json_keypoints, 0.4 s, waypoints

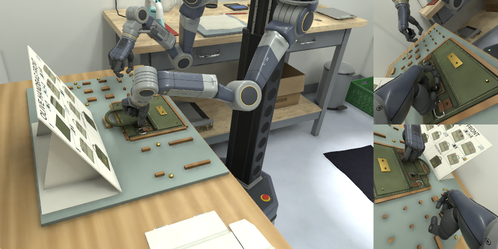R 400 -274 72, -1 0 -100, 96 26 -1, 11, tips 17 28 106, 18 66 108, 6 43 74, -10 40 66, -22 39 59. L 512 -29 24, -1 0 -100, 34 94 -1, 4, tips 6 -33 107, 29 -60 108, 7 -45 70, -10 -42 62, -22 -41 56. Base. Camera 1077 736 640, -60 -58 -55, -72 70 4
{"right": {"points": [400.8, -273.8, 192.3, 385.2, -277.9, 72.4, 415.1, -269.7, 72.2], "thumb": [17.2, 28.5, 106.4], "index": [17.6, 65.8, 107.9], "middle": [6.4, 43.2, 73.8], "ring": [-9.7, 40.4, 65.8], "little": [-21.7, 39.0, 59.4]}, "left": {"points": [512.4, -28.3, 143.5, 515.7, -17.4, 23.5, 507.5, -40.0, 23.6], "thumb": [6.5, -33.4, 106.6], "index": [29.1, -59.7, 108.3], "middle": [6.7, -45.1, 69.5], "ring": [-9.8, -41.8, 62.1], "little": [-21.9, -40.8, 55.7]}, "base": [0.0, 0.0, 0.000]}

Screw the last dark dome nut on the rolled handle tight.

{"right": {"points": [400.6, -273.9, 192.4, 384.8, -278.0, 72.5, 415.2, -269.8, 72.3], "thumb": [17.4, 28.0, 107.0], "index": [17.6, 65.7, 107.8], "middle": [6.4, 43.2, 73.9], "ring": [-9.6, 40.3, 65.2], "little": [-21.6, 39.1, 59.5]}, "left": {"points": [512.2, -28.2, 144.2, 516.3, -15.5, 24.1, 506.6, -41.9, 24.2], "thumb": [18.9, -31.6, 105.8], "index": [17.5, -62.2, 107.6], "middle": [6.7, -45.1, 69.2], "ring": [-9.9, -41.8, 61.2], "little": [-21.6, -40.8, 55.3]}, "base": [-0.1, 0.0, 0.000]}
